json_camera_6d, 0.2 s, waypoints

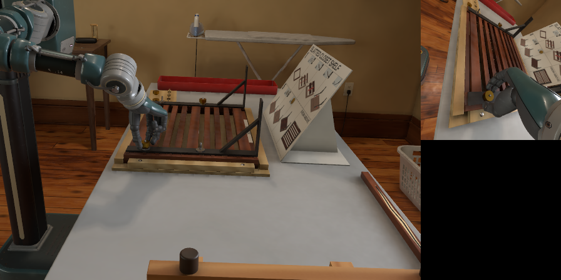R -169 3 1039, -4 93 38, 50 -31 81, 29, tips 14 24 124, 23 68 125, 6 67 125, -10 41 64, -21 39 58. Base. Camera 464, 5 -93 -38
{"arm": {"position": [-0.169, 0.003, 1.039], "rotation": [-0.866, -0.223, 0.448, 0.499, -0.305, 0.811], "gripper": 0.029, "thumb": [0.014, 0.024, 0.124], "index": [0.023, 0.068, 0.125], "middle": [0.006, 0.067, 0.125], "ring": [-0.010, 0.041, 0.064], "little": [-0.021, 0.039, 0.058]}, "base": [0.000, 0.000, 0.000]}

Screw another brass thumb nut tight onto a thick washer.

{"arm": {"position": [-0.170, 0.003, 1.037], "rotation": [-0.865, -0.225, 0.448, 0.499, -0.304, 0.811], "gripper": 0.028, "thumb": [0.016, 0.025, 0.124], "index": [0.023, 0.068, 0.125], "middle": [0.006, 0.067, 0.125], "ring": [-0.010, 0.041, 0.065], "little": [-0.021, 0.039, 0.058]}, "base": [0.000, 0.000, 0.000]}
